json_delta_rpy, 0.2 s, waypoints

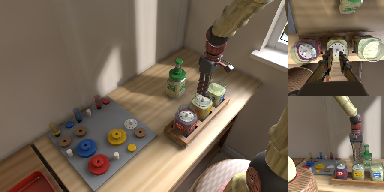R 407 -361 201, 0 0 -100, 0 -100 0, 17. Base. Camera 101 336 854, 51 -51 -70, -71 -70 -1

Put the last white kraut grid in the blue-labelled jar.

{"arm": {"position": {"x": 28.8, "y": 31.5, "z": 3.5}, "rotation": {"roll": 0.2, "pitch": 0.2, "yaw": 0.0}}, "base": {"forward": -0.1, "left": 0.0, "turn_left": 0.0}}
